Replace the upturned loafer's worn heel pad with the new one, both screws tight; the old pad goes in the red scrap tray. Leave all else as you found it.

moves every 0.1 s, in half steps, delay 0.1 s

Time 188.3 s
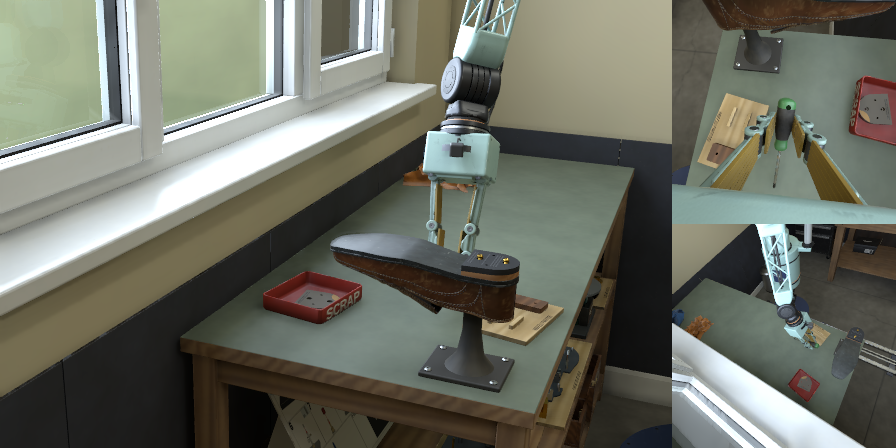C518 R553640622488591460409506540032e597450663

R512464524470500515500
R515462530466500516500
R516460537461500517500
R518462540457500518500
R521466543455500520500
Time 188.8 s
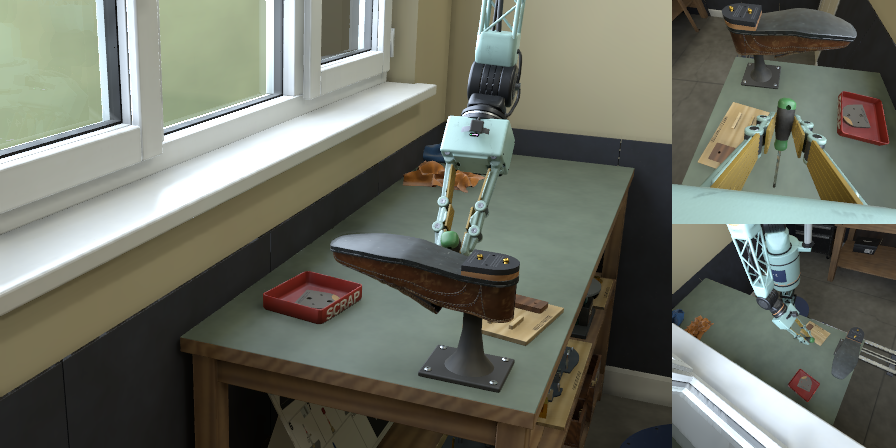C518 R556629630474574438408502540032e595449681

R523472545455500520500
R522476547455500520500
R524480549455500520500
R527484549455500520500
R528490550454500518500
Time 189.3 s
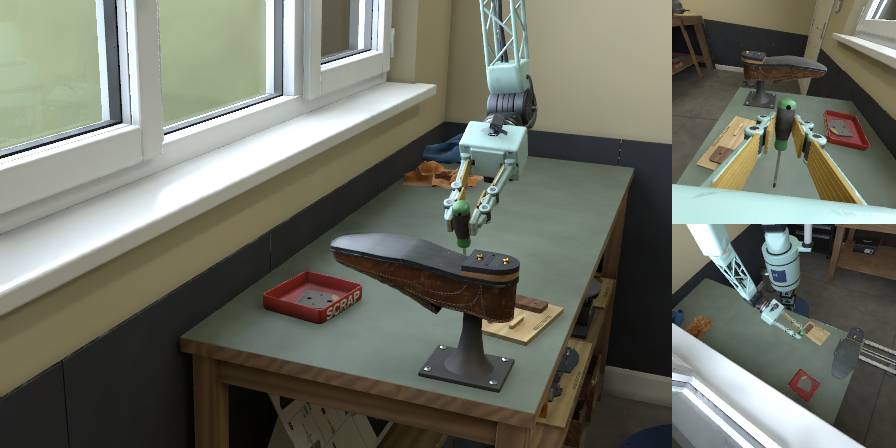C518 R562623643462543418409499542032e584466710

R527494552454500518500
R527502552454498518500
R528508550455498520500
R528516553457498518500
R532520558464500514500
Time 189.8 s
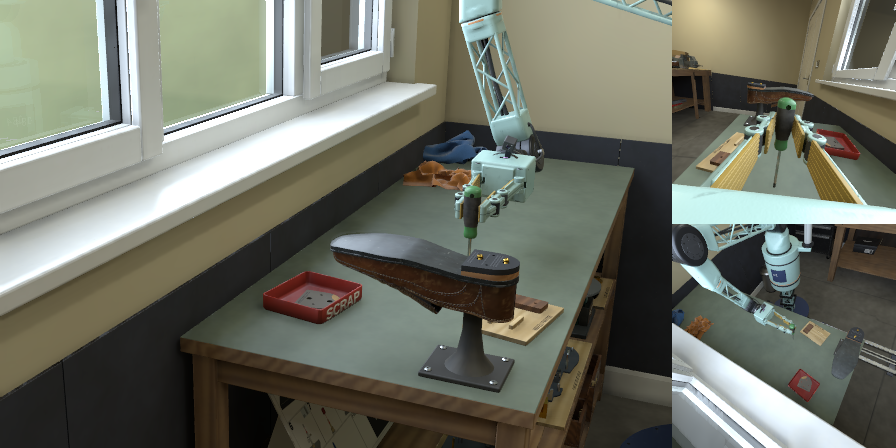C518 R568622656457505410409499543032e575500740

R539522571491500503500
R541526576520500489500
R537532569542498480500
R529532555546496479500
R523530545545494477500
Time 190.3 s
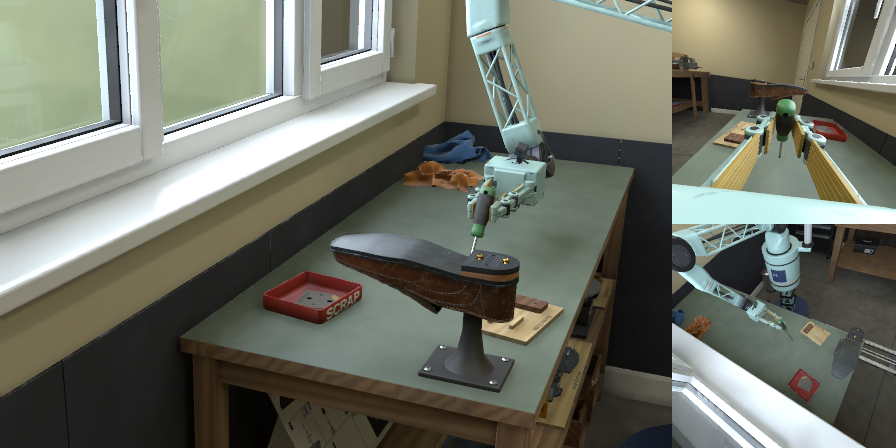C518 R577629674455510411411500545031e582510764

R521528538545494477500
R519530532545496477500
R517530527542498477500
R513528523538498479500
R509522516530498483500
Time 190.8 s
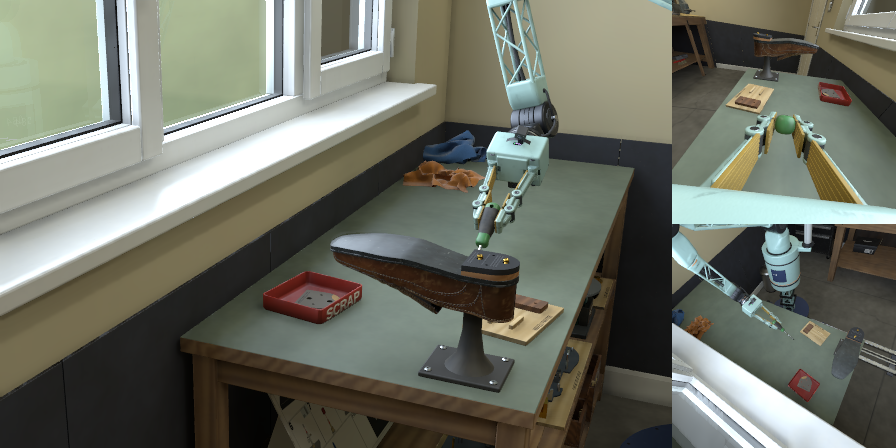C518 R582636684461547420410499543031e592483763

R507512507520498489500
hold
hold
hold
hold
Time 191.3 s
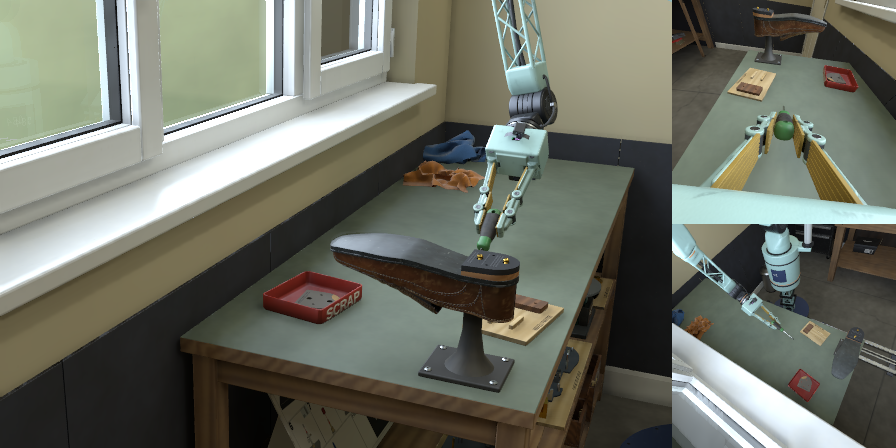C518 R583638685465557426410500543031e593474757

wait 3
R497474494501494501500
R493448487504488507500
R487436468508470520500
R478442453509454536500
R474448443509446541500
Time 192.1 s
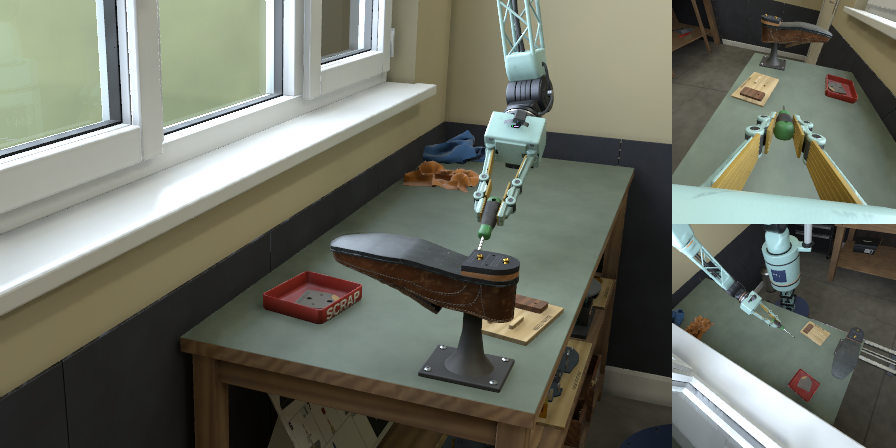C518 R581630682469558425406492533031e597463751

R475450441508444544500
R478452441508446544500
R476454443507446543500
R478456441507446543500
R479456440507446543500
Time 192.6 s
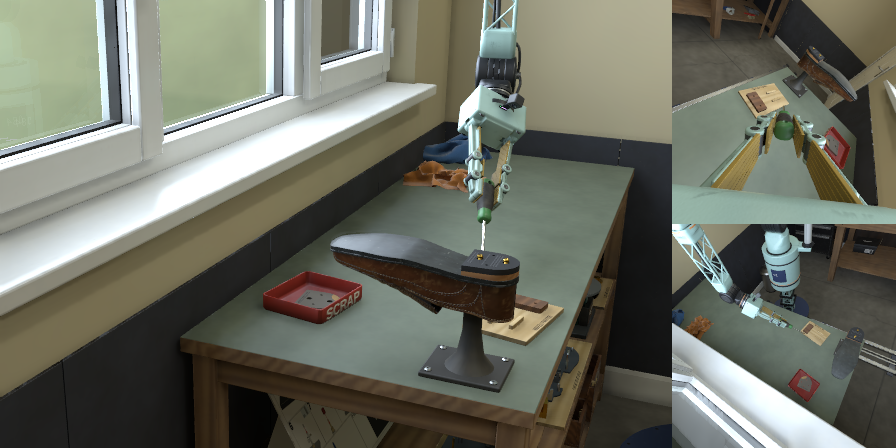C518 R575617667487557419412455482031e598451732

R482458440506446541500
R484458441506446541500
R482460440503446541500
R484460439503446541500
R484462439504446540500
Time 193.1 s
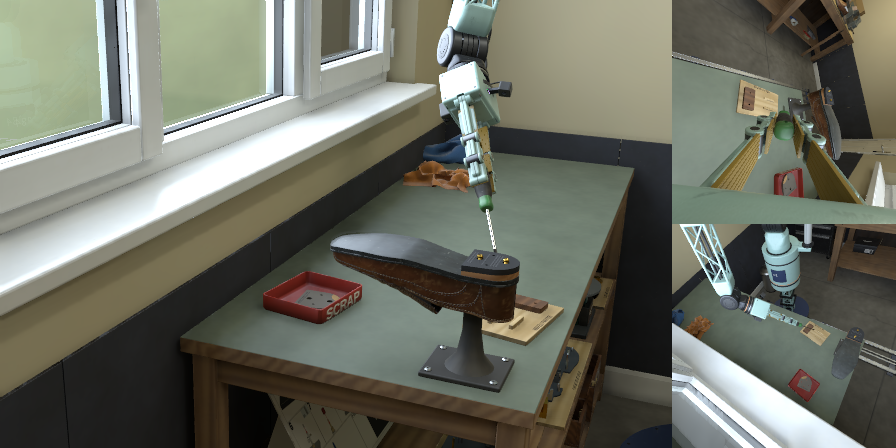C518 R570605650509562422461430440031e603440708

R487462439504446540500
R487462439503446538500
R488462437503446538500
R489464436503446538500
R491464435502444537500
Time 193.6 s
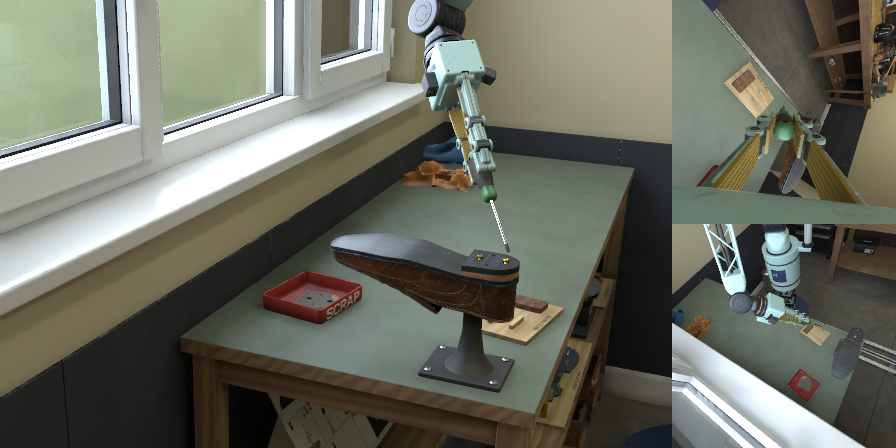C518 R566596635521570432515429431031e608434693

R491464435502442537500
R491466435503442535500
R492466433502444534500
R494464432502442534500
R497466432503442533500
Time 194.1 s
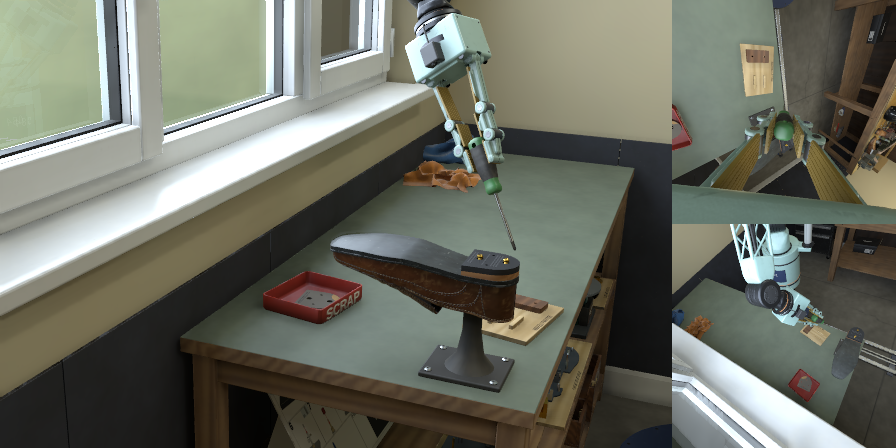C518 R564586618529581449569445453031e615428674

R498466431503442533500
R498466431502440531500
R500466429503440530500
R502468429505440528500
R504468428505440528500
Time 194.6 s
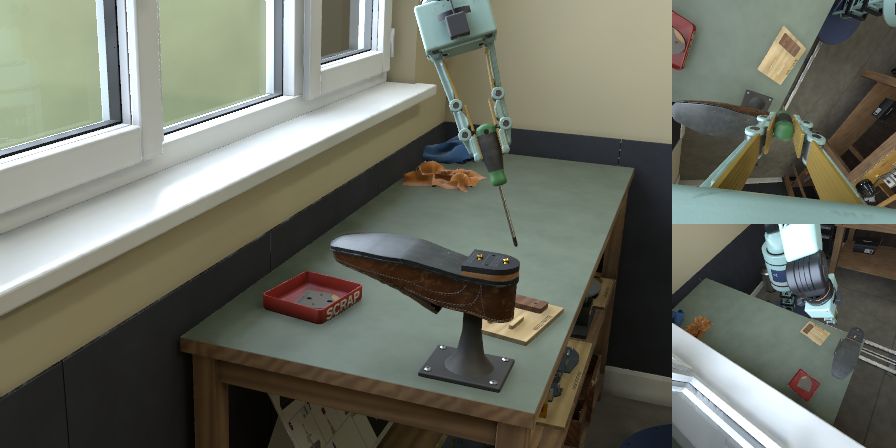C518 R563577600527591468596471499031e624424657

R504466428505440528500
R505468427503438527500
R507468425505438526500
R507468425508438526500
R510468425509438524500
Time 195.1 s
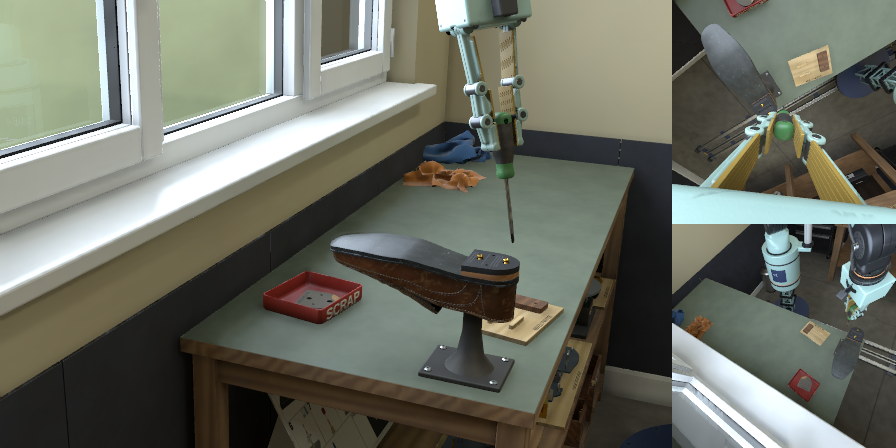C518 R564569580517598486585492552031e635422642

R511472427509440524500
R512490437508450520500
R510510452505462514500
R504524475501480507500
R500526492
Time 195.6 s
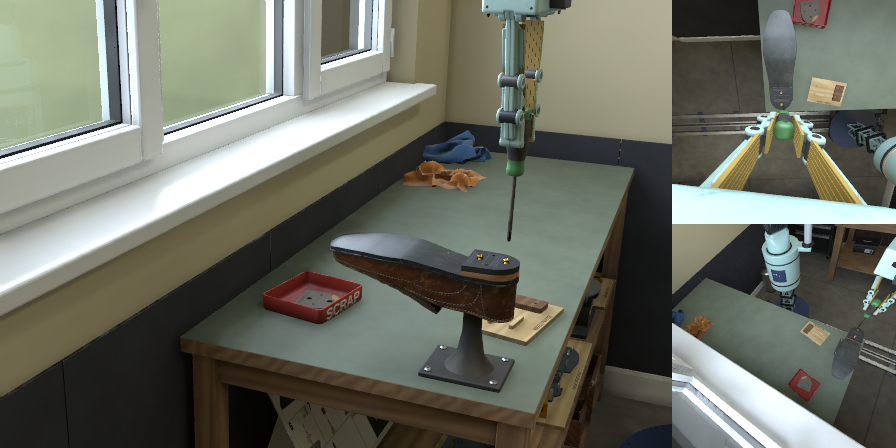C518 R567565563502600500550499586031e644422628

R500516500497500500500
hold
hold
R501498501
hold
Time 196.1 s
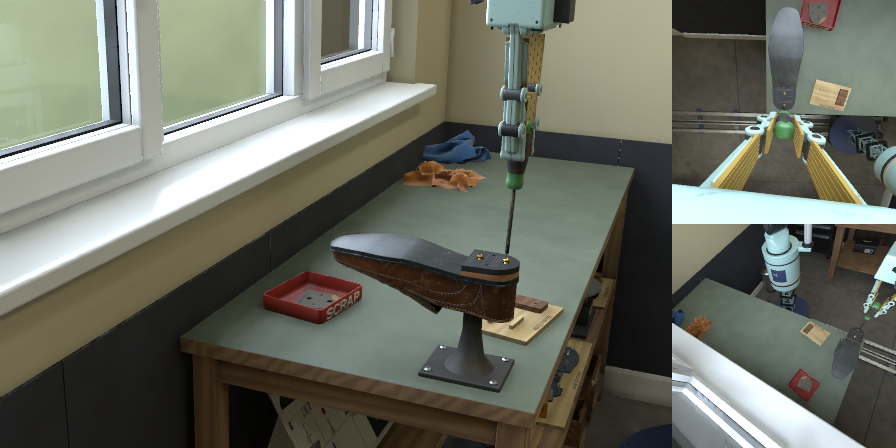C518 R567568562501600499548500588031e644423627

hold
hold
R500500500500498500500
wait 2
R500504500
R500510503
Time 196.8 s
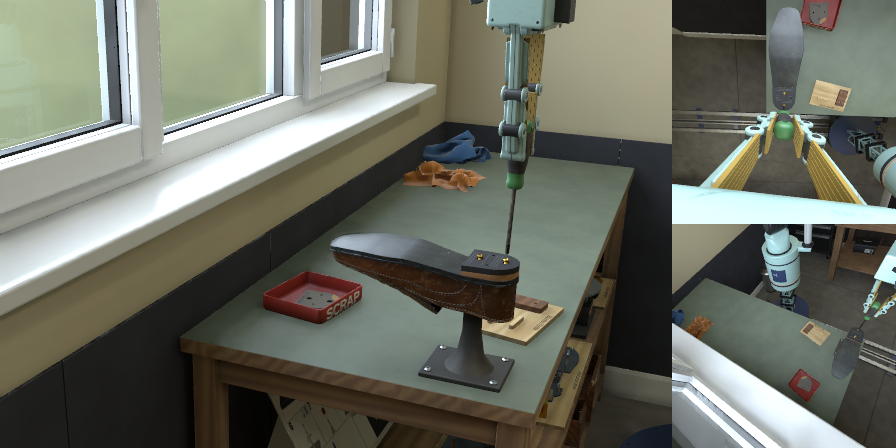C518 R567568562501600499547500588031e644423627

hold
hold
R500498500501500501500
hold
hold
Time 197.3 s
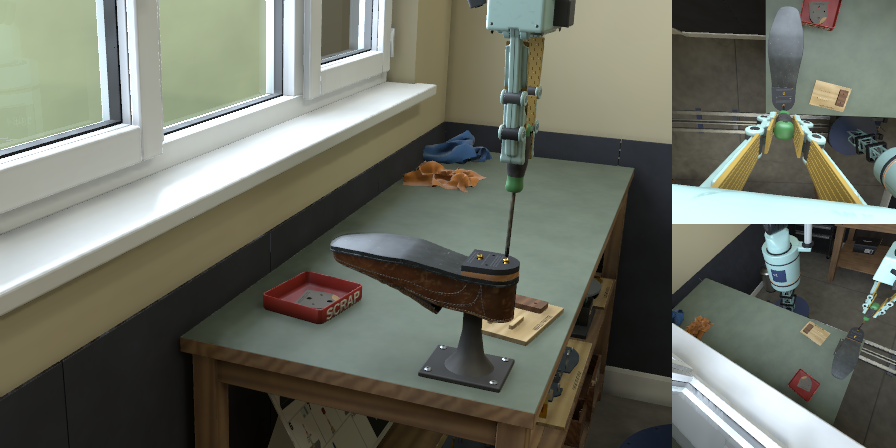C518 R567570563501600500547500588031e644423627

R500502497
R502504496
R500508497
R500512500
hold
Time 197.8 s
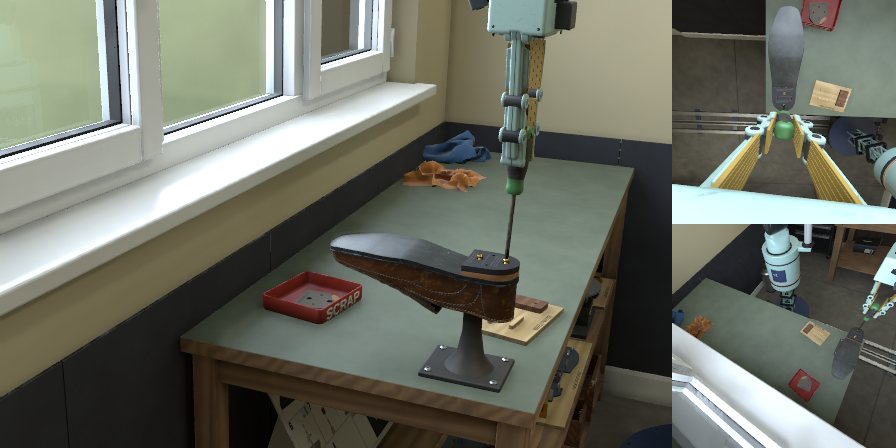C518 R567571562501600500547499588031e643424626

hold
R500508500500534500500
R499506499500568500500
R499506499500582500500
R499506499500582500500
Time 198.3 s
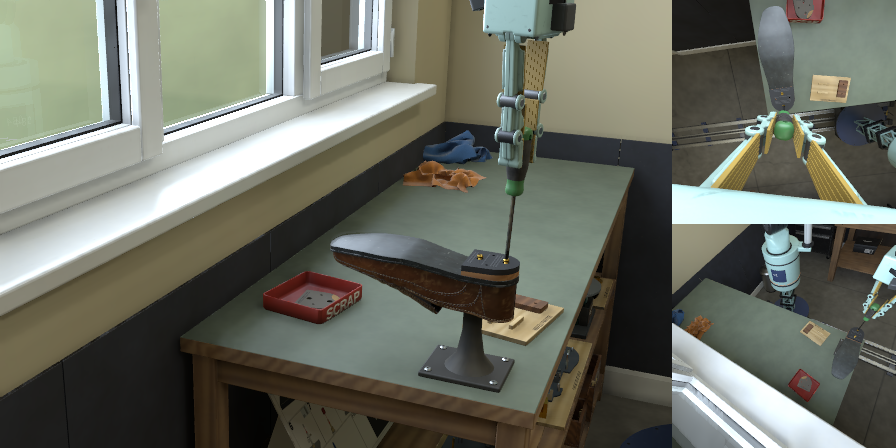C518 R567571562501600500567499574031e643424626

R499506499500582500500
R499506499500582500500
R499506499500584500500
R497506500499584501500
R499506501499582501500
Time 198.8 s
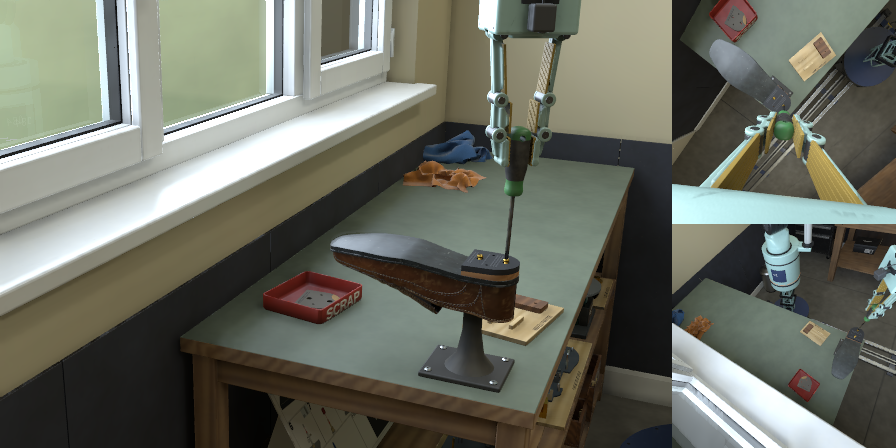C518 R567571561500600500600500508031e643424626

R497506500500582500500
R499504501500582500500
R499506501500582500500
R499506501500582500500
R499506501500582500500
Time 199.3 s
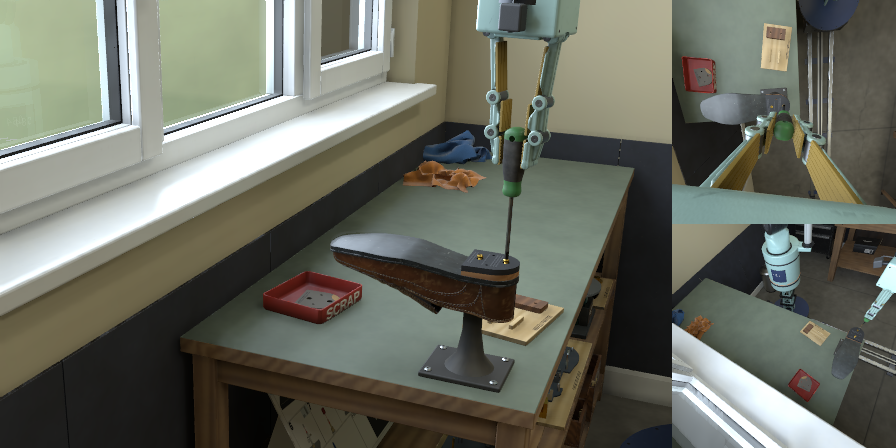C518 R566571562499600499578500437031e643424626

R499506501500582500500
R500504503500584500500
R499506501500584500500
R499506501499582499500
R500506503500582500500
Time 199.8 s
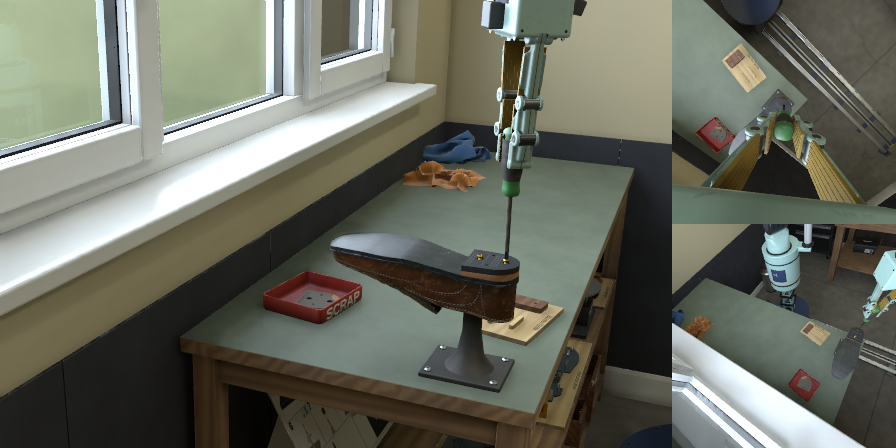C518 R566571562499600500513500401031e643424626

R500504503499578501500
R501504501500548500500
hold
R500504500499502499500
hold
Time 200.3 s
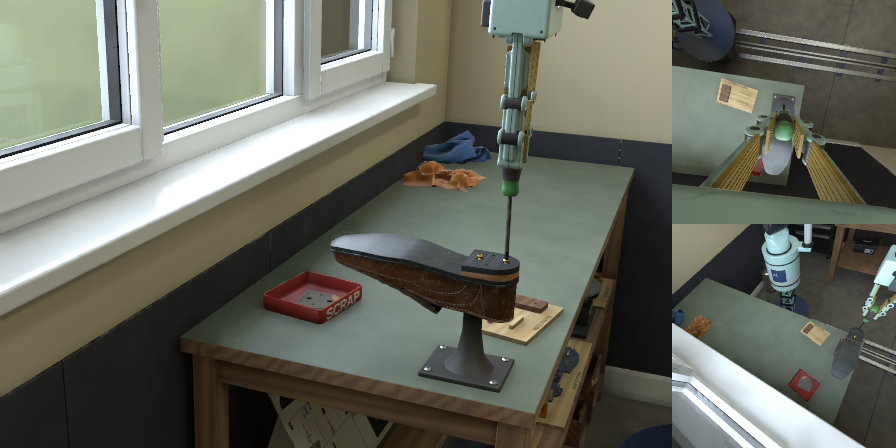C518 R566571562499600501462500407031e643424626

hold
R501504501500534500500
R501504501500568500500
R500504503500580500500
R500504503499582499500
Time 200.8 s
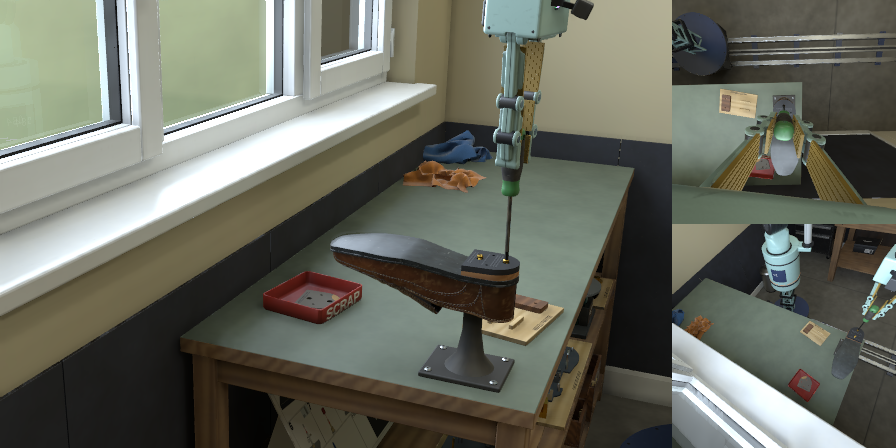C518 R566571562499600501441500419031e643424626

R501504501500582500500
R501504501500582500500
R503504500500582500500
R501504501499582501500
R501504501499582501500
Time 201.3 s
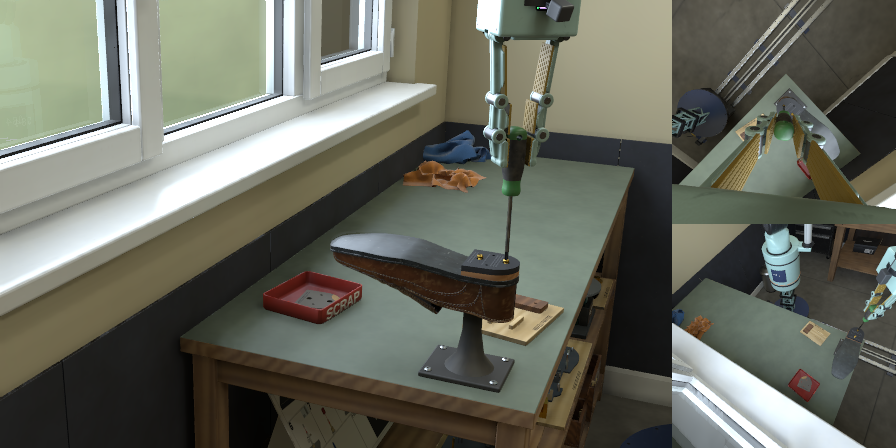C518 R566571563500600502402500481031e643424626

R501504501500582500500
R500504500499582499500
R503504500500576500500
R503496500500548500500
R501490499500512500500
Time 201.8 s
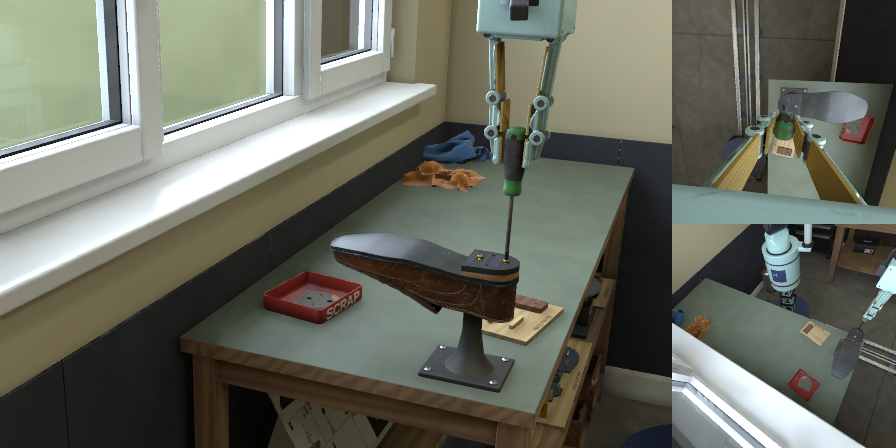C518 R566571563501600501415500552031e643424626

R499490501500470500500
R497496500500436500500
R497500500500422500500
R497500500500420500500
R497498500500420500500
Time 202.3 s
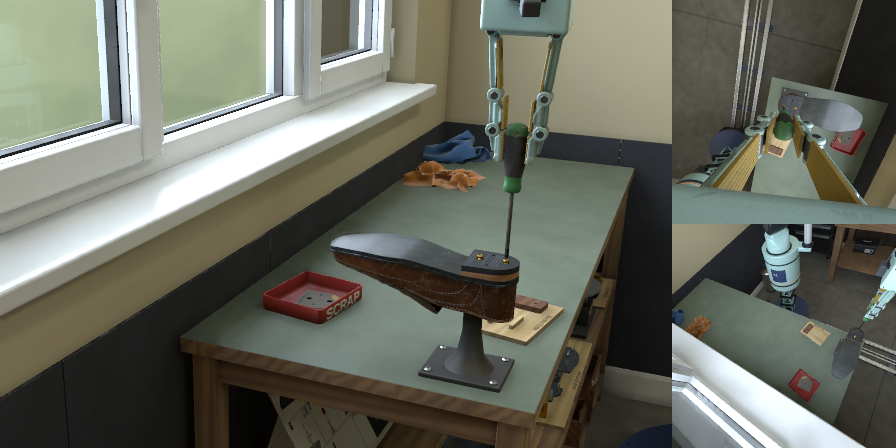C518 R566570563500600501403500524031e643423626

R499498499500418500500
R499500499500420500500
R499500499500420500500
R499500499500420500500
R499498499500418500500
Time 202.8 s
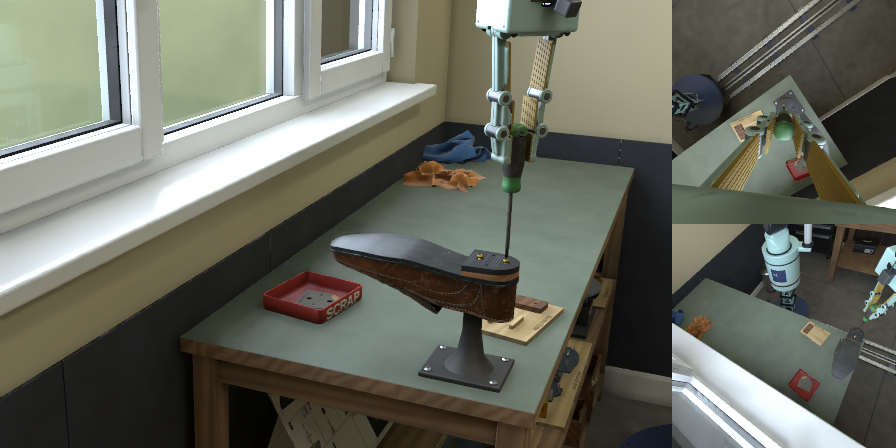C518 R566570563499600501413500451031e644423626

R499500499500418500500
R499500499500420500500
R500500497500420500500
R501498499500418500500
R501498499500418500500
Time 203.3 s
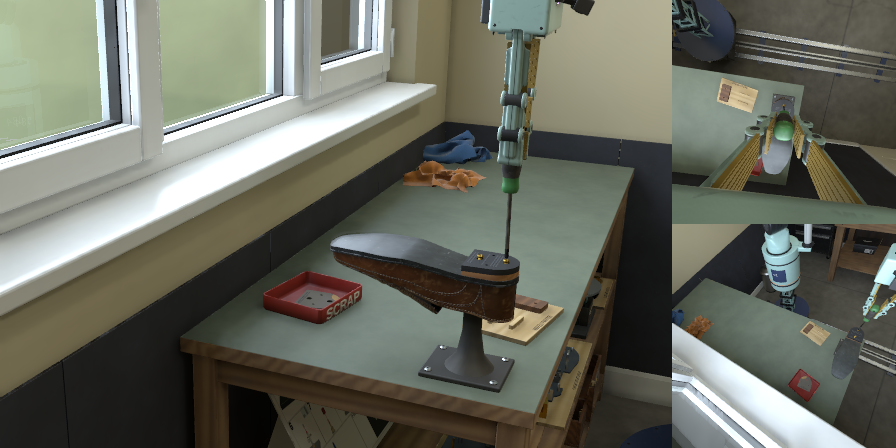C518 R566570562499600500470500405031e644423626

R501500499500418500500
R500500497500420500500
R501500499500420500500
R501500499500418500500
R501500499500418500500
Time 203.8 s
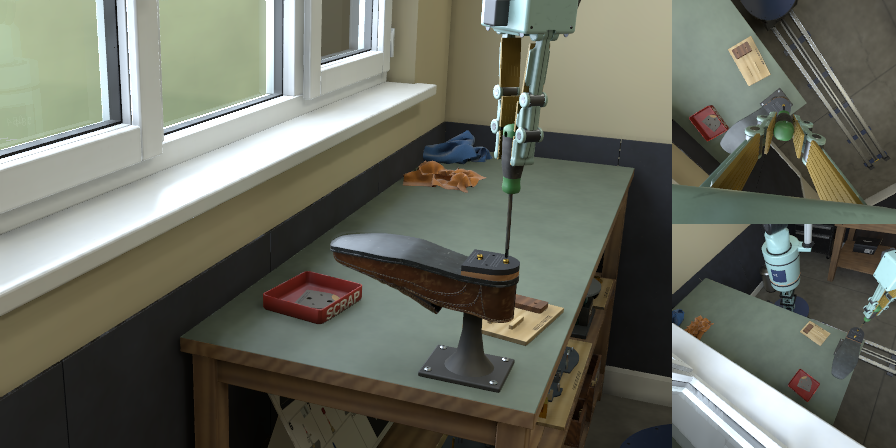C518 R566570562499600500544500410031e644423627

R501498499500420500500
R503498500501420499500
R503500500500418500500
R501500499500418500500
R503500500500418500500
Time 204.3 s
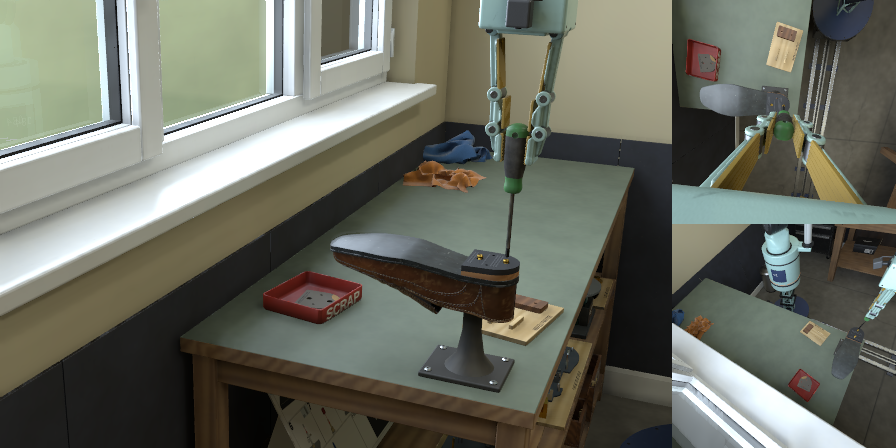C518 R566570562500600499594500465031e644423627

R501498501500420500500
R501500501500420500500
R501500501500418500500
R501500501500418500500
R501500501500420500500
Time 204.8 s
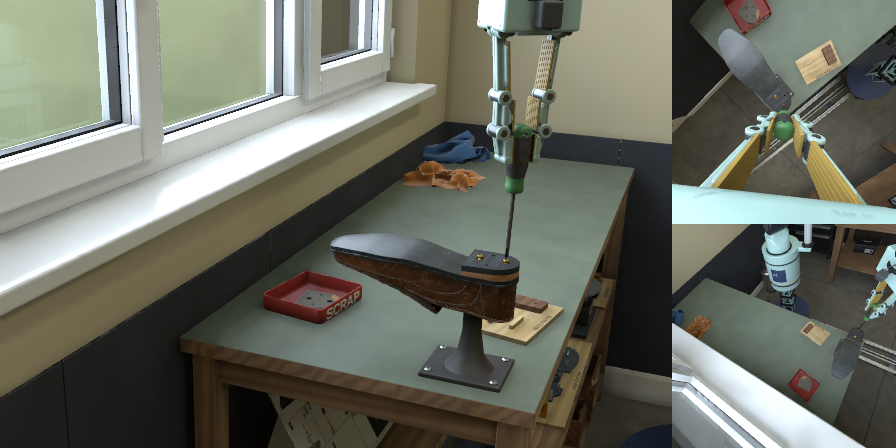C518 R567570562500600499592500539031e644423627

R501498501500420500500
R501500501500424500500
R500500500500452500500
R500500500500482500500
hold
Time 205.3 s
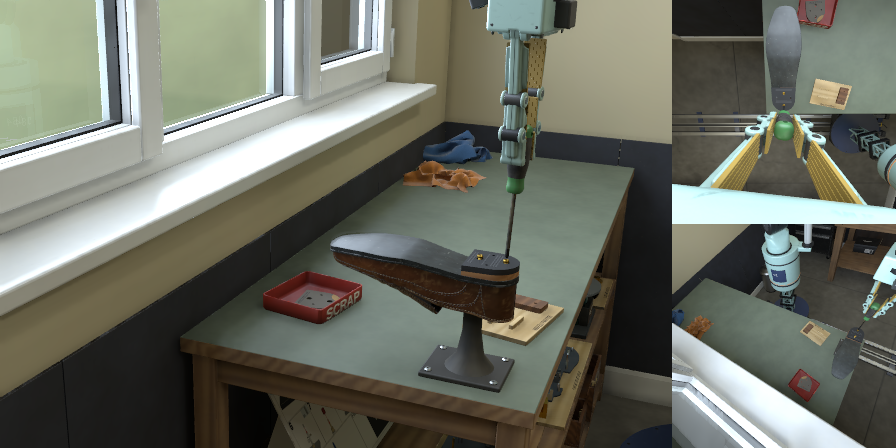C518 R567570562501600500549500587031e644423627

hold
R499500501500500500500
R499502501
R499506501
R500512500
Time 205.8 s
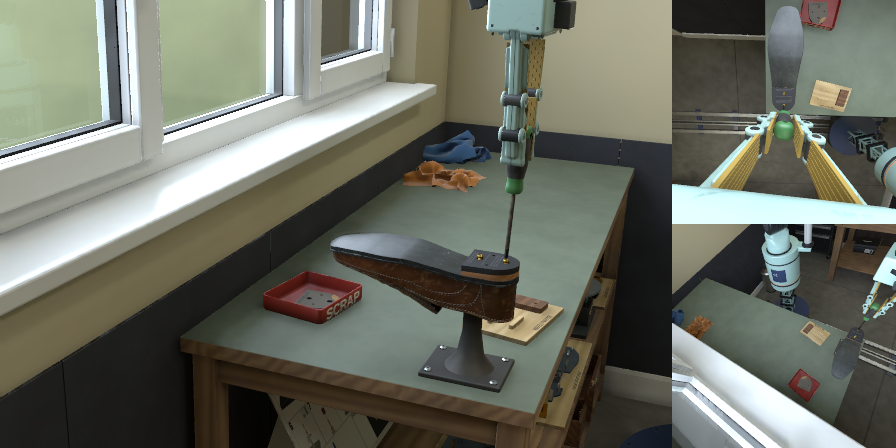C518 R567570562501600500548500588031e643423627

hold
hold
hold
R500504500500532500500
R499504499500566500500
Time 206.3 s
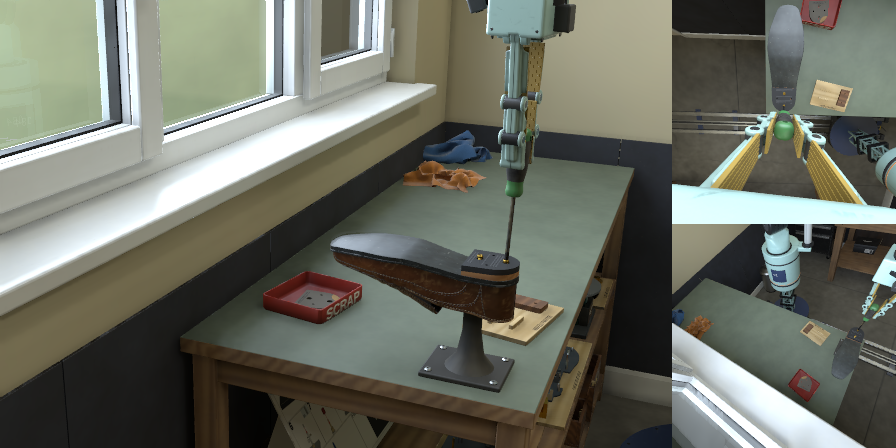C518 R567571562501600500550500587031e643424626

R499504499500582500500
R499504499500584500500
R499504499500582500500
R499504499500582500500
R497504500500582500500
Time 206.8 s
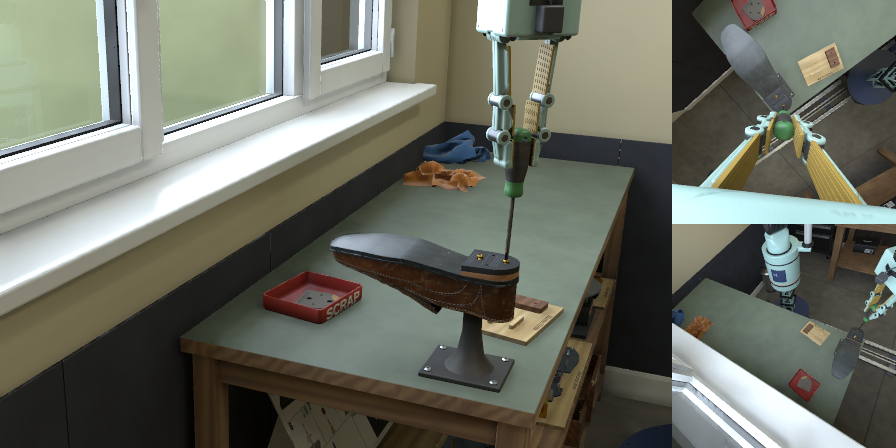C518 R567571562500600499595500531031e643424626

R497504500500582500500
R497504500500582500500
R497504500500584500500
R499504501501582501500
R499504501501582501500
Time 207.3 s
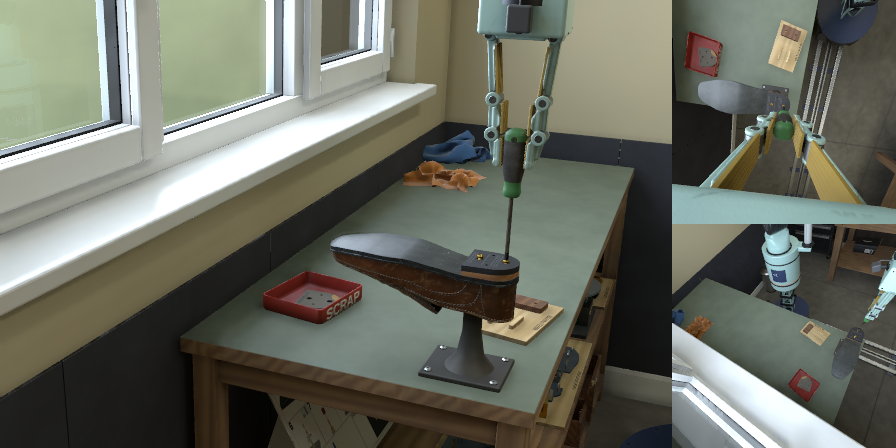C518 R566571562500600499587500450031e643424626

R499504501500582500500
R497504503500582500500
R497504503500584500500
R499504501501584501500
R500504503501582501500
